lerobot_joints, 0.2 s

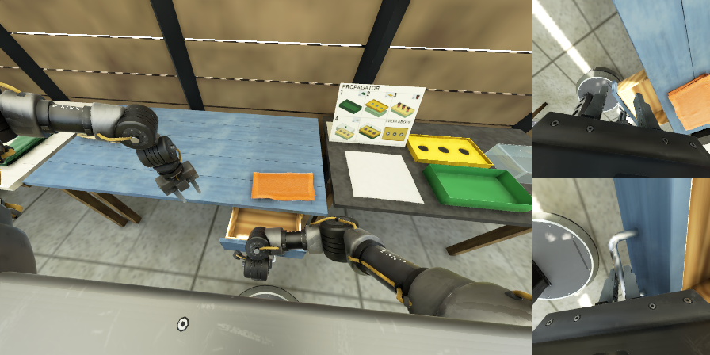R joints 42 -7 -104 80 -75 -64 89, 309 41 708, 31 -2 -95, 95 -3 31, 12. L joints 103 47 -123 119 -61 -1 23, 444 307 972, 0 -9 -100, 70 -71 6, 46. Torso joints 822. Base. Head 5 52. Camera 126 7 1511, 61 5 -79, 9 -100 0
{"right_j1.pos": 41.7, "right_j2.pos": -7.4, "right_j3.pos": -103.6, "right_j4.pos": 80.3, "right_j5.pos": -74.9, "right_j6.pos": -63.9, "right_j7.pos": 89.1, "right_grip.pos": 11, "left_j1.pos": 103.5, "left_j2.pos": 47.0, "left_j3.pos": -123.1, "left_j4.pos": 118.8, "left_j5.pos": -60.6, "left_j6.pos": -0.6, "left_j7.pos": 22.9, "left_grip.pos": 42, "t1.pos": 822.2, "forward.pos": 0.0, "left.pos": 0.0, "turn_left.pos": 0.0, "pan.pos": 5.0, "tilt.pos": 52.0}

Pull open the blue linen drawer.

{"right_j1.pos": 40.4, "right_j2.pos": -7.2, "right_j3.pos": -102.8, "right_j4.pos": 81.5, "right_j5.pos": -76.3, "right_j6.pos": -63.5, "right_j7.pos": 90.8, "right_grip.pos": 0, "left_j1.pos": 103.6, "left_j2.pos": 47.2, "left_j3.pos": -123.1, "left_j4.pos": 119.1, "left_j5.pos": -60.6, "left_j6.pos": -0.8, "left_j7.pos": 23.1, "left_grip.pos": 42, "t1.pos": 822.1, "forward.pos": 0.2, "left.pos": 0.0, "turn_left.pos": 0.0, "pan.pos": 5.0, "tilt.pos": 52.0}
